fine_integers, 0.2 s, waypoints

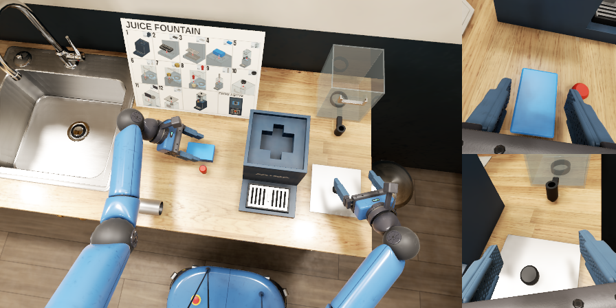R 553 -335 110, 77 28 -57, 34 -94 0, 94. L 612 142 58, 0 -74 -68, -100 0 0, 67. Base. Camera 299 -33 992, 31 6 -95, 13 -99 -2
55333,-33541,10987,-26164,-4600,-13606,9400,61165,14208,5771,17260,-17358,7621,6666,0,0,0

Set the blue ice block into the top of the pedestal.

55340,-33567,10971,-26162,-4601,-13605,9400,61203,13534,4237,17268,-17363,7636,6666,-2,3,0
